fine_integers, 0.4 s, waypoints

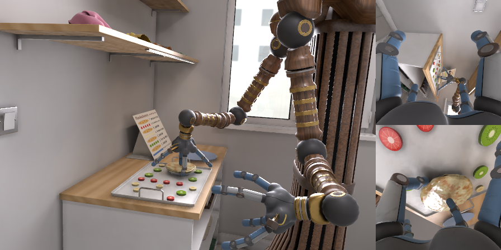R 533 -67 51, 10 -28 -96, 32 -90 29, 72, tips 0 -46 178, 146 0 157, 0 46 179, -146 0 158. L 239 561 142, 92 -31 -25, 39 62 67, 195, tips 0 110 179, 110 0 179, 0 -110 179, -110 0 179. Base. Camera 213 1417 512, 20 -97 -16, -98 -21 5
53339,-6676,5067,28061,4842,799,7216,0,-4563,17840,14562,2,15735,0,4613,17916,-14563,2,15774,23888,56136,14220,9554,15696,3162,19540,0,10973,17887,10971,3,17885,-38,-10998,17878,-10983,5,17879,0,0,0

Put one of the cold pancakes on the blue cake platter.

53714,-7640,6440,29169,5080,483,7216,0,-4590,17848,14573,2,15723,0,4602,17922,-14571,2,15765,23880,56144,14225,9552,15681,3175,19540,0,10976,17883,10971,3,17885,0,-10976,17883,-10983,5,17879,13,3,1
